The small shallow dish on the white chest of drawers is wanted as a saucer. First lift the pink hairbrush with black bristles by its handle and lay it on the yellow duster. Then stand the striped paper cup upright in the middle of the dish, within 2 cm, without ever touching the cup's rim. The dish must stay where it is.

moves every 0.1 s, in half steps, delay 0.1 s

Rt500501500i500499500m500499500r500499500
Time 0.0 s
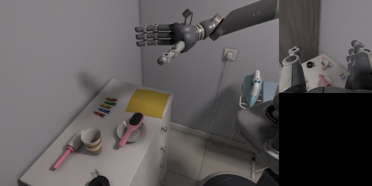C539 R509585418408507461461494592152t500408676i530590678m500590678r470590678e653542401

R495516496505500497500t500509500i500491500m500491500r500491500
R488540492513500492500t500512500i500488500m500488500r500488500
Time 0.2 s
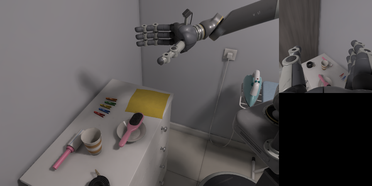C539 R509586418408508461461493592152t500411677i530587679m500587679r470587679e652542402

R482562486521502486500t500510499i500489499m500489499r500489499
R476574482527502481500t500508499i500490499m500490499r500490499
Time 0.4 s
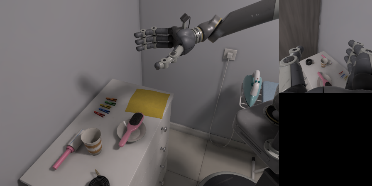C539 R507593417409516463461488591136t500419676i530578678m500578678r470578678e651542402

R478578478530500480500t500507500i500489500m500489500r500489500
R477576480531500481500t500507500i500488500m500488500r500488500
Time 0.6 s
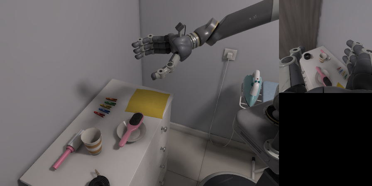C539 R504602414410527465459481589125t500423676i530571678m500571678r470571678e648542403

R477574480532500479500t500507500i500488500m500488500r500488500
R480572479531498476500t500508499i500488500m500488500r500488500
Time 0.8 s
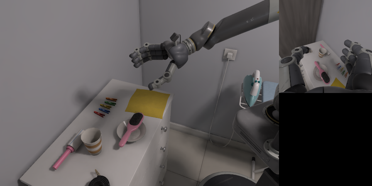C539 R501611412413538469457473586113t500427676i530563678m500563678r470563678e646542405

R480568479530498478500t500508499i500488500m500488500r500488500
R479568481530498478500t500509499i500488500m500488500r500488500
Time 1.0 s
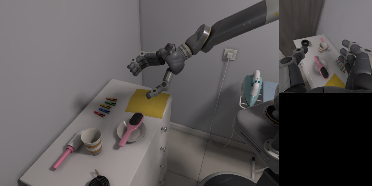C539 R499619410417548472454467582101t500432676i530556678m500556678r470556678e642542406

R480562483528496478500t500510500i500488500m500488500r500488500
R482556484525496481500t500511500i500488500m500488500r500488500
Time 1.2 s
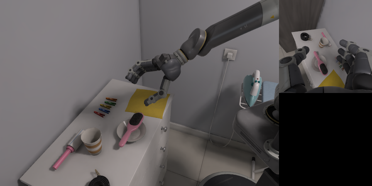C539 R497626408422558477449462577089t500437676i530549678m500549678r470549678e638542408

R483554486525496483500t500511500i500495500m500495500r500495500
R485550487523496482500t500511500i500495500m500495500r500495500
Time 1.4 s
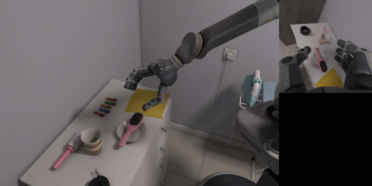C539 R495632406426565481445459573077t500443676i530543678m500543678r470543678e634543409

R485548489521496482500t500512500e456508498
R485550489521496482500t500502500i500499500m500499500r500499500e453510489
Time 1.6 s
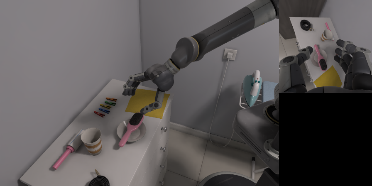C539 R493638405430570485442457569069t500450676i530541678m500541678r470541678e629543410

R482556486523494480500t500510499i500494499m500494499r500494499e444512484
R479562487523494480500t500505500i500499500m500499500r500499500
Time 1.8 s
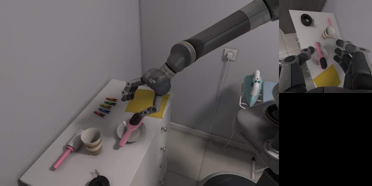C539 R491644403436576490437456564065t500452676i530540678m500540678r470540678e623545408

R478564489526494479500t500505500
R478570489526492477500
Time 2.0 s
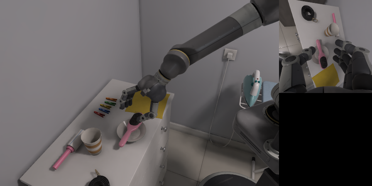C539 R489651402443582495432455558060t500456676i530539678m500539678r470539678e616547406

R477576488527490475500
R472580489525490475500i500501500m500501500r500501500
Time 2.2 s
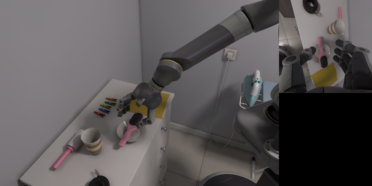C539 R487660401451587502425457551060t500457676i530540678m500540678r470540678e607551402

R471580491525492475500
R473578493522492478500
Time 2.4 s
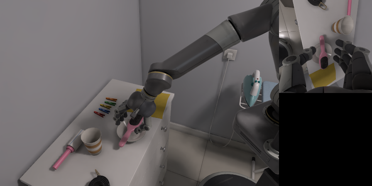C539 R483669400460591508420460544060t500457676i530540678m500540678r470540678e597556398

R479566493516494484500
R486548498509496490500
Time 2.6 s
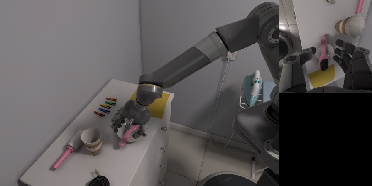C539 R481677400466593513416463540060t500457676i530540678m500540678r470540678e590562394

R494524500
hold
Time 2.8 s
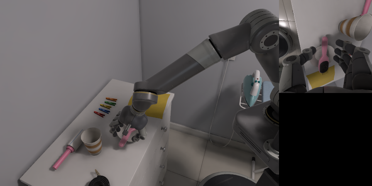C539 R480680400468593515415464538060t500457676i530540678m500540678r470540678e587564393

R500500500
hold
R500502500t500502500i500498500m500498500r500498500
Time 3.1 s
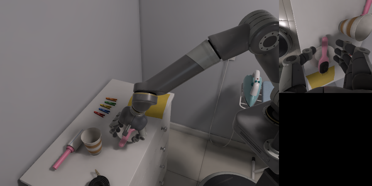C539 R480680400467593515415464538060t500457676i530540678m500540678r470540678e587564393

R497516503t500505500i500495500m500495500r500495500
R490536505
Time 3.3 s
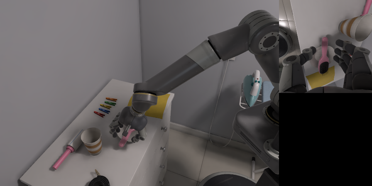C539 R480681400467593515415464538059t500458676i530539678m500539678r470539678e586565393

R485550508t500505500i500495500m500495500r500495500
R482556509t500505500i500495500m500495500r500495500
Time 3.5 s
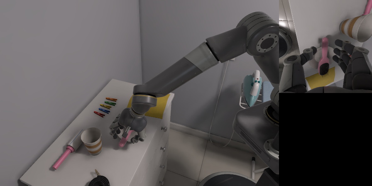C539 R478686400467593515415464538052t500461676i530536678m500536678r470536678e583568393

R487546508t500505500
R492534506t500505499
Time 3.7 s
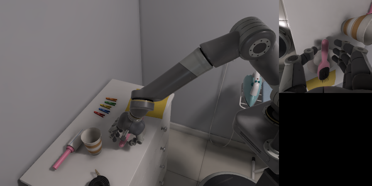C539 R476692401468593515415464538047t500463676i530533678m500533678r470533678e579571393

R495518503t500501500
R498508499t500506499i500497499m500497499r500497499
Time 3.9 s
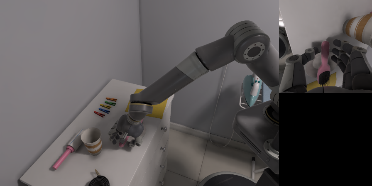C539 R476695402467593515415464538043t500466675i530532678m500532678r470532678e578572393

R500500500t500500501i500499500m500499500r500499500
hold
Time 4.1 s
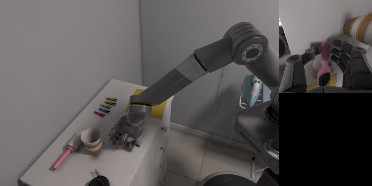C539 R475696402467593515415464538040t500468675i530531678m500531678r470531678e578572393

Ri500501501m500501501r500501501
Ri500501500m500501500r500501500
Rt500506500i500495500m500495500r500495500
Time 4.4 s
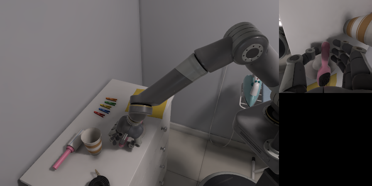C539 R475695402467593515415464538042t500466676i530531678m500531678r470531678e578572393

hold
Rt500506500i500495500m500495500r500495500
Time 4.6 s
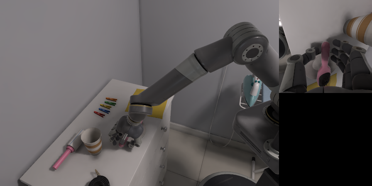C539 R475695402467593515415464538035t500470676i530528678m500528678r470528678e578572393

Rt500506500i500495500m500495500r500495500
Rt500506500i500495500m500495500r500495500
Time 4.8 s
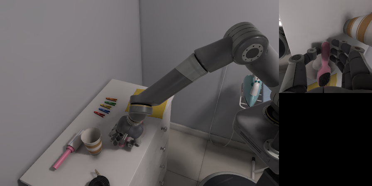C539 R475695402467593515415464538029t500473676i530526678m500526678r470526678e578572393

Rt500506500i500495500m500495500r500495500
Rt500501500i500495500m500499500r500495500
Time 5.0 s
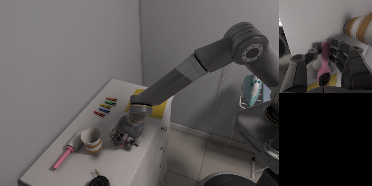C539 R475695402467593515415464538025t500475676i530522678m500524678r470523678e578572393

Ri500495500r500500499
Ri500495500m500500499r500501499
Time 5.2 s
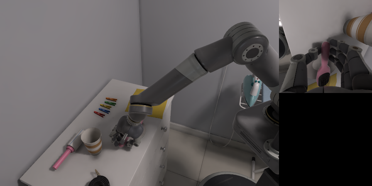C539 R475695402467593515415464538026t500475677i530520678m500524678r470522678e578572393

R500500500t500506498i500499499m500497499r500497499
Rt500518493i500494497m500491497r500491498
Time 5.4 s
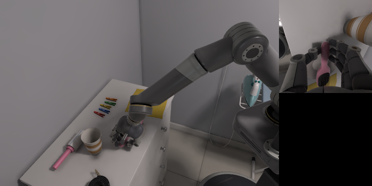C539 R475695402467593515415464538025t500475676i530519678m500523678r470523678e578572393

Rt500527488i500489495m500486496r500486496
Rt500527488i500486495m500485495r500485495
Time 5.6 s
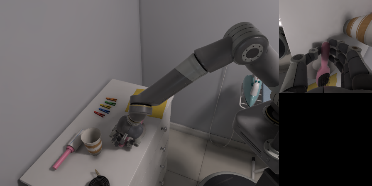C539 R475695402467593515415464538021t500478675i530519678m500523678r470521678e578572393

Rm500484495r500485495
Ri500485495r500484495
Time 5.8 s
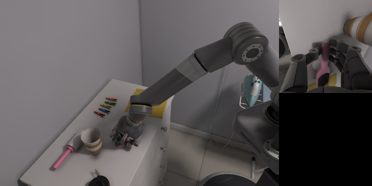C539 R475695402467593515415464538021t500479675i530519678m500522678r470521678e578572393

Rt500526488
Ri500485494m500483494
R500494500t500528487r500484494
R500478500i500484494r500483494
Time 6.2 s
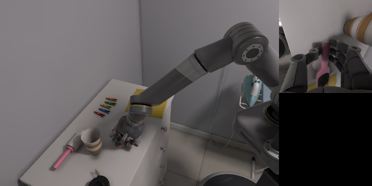C539 R475695402467593515415464538020t500479675i530519678m500522678r470521678e578572393

R502458507
R506440521499502497500
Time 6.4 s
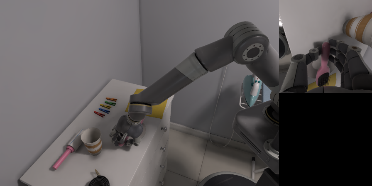C539 R475692402467593515415464538020t500479675i530518678m500522678r470521678e580570394

R510436541499506497500
R515454570497512497500
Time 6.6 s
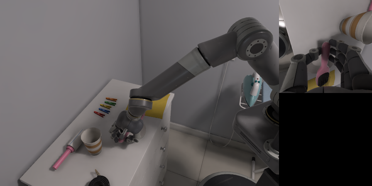C539 R476685405468594514415465539020t500479675i530518678m500522678r470521678e583567397

R519476590495518496500
R520490599495520496500
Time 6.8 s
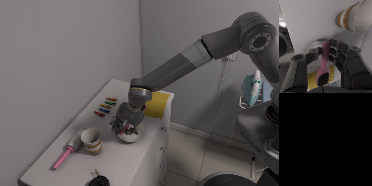C539 R478681413470594515417466545020t500479675i530518678m500522678r470521678e584565401

R522496600495520496500
R522500600495520496500
